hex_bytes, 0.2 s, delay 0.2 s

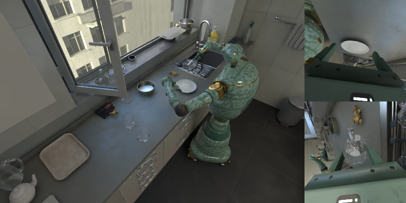R 426 966 1573, -67 63 -40, 39 75 53, 69. L 179 998 1153, 42 78 45, -76 4 65, 110. Base. Camera 1137, -2 71 71, 100 3 0

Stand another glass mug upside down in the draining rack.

81E86A7BB6BE849922768A4176D6EE7D8A3D8AB000800800800
